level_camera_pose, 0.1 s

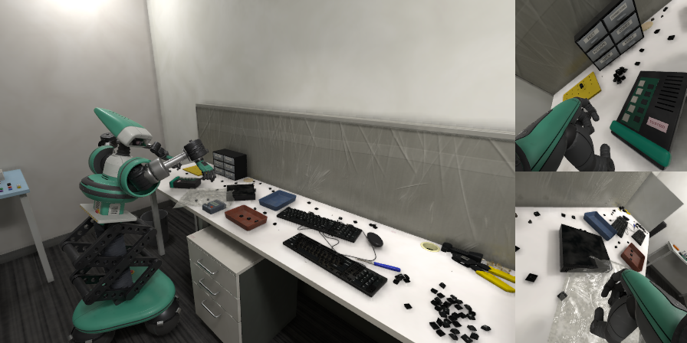R -319 613 1598, 0 100 1, 83 0 -56, 10, tips 17 29 106, 17 65 108, 7 43 74, -10 40 66, -21 39 59. L -605 617 1800, 0 100 0, -67 0 -74, 28, tips 16 -17 107, 16 -76 108, 6 -43 75, -10 -40 66, -22 -39 59. Base. Camera 702, 0 33 95, 100 1 0
R420653650500600501583500444010t500500500i500500500m500500500r500500500l500500500 L349654700500600500433500426028t500500500i500500500m500500500r500500500l500500500 B500500500

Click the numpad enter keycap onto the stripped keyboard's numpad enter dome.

R420653649500600501583500444010t500499501i500499500l499500499 L349654700500600500433500426027i500501500m500500499 B518561496
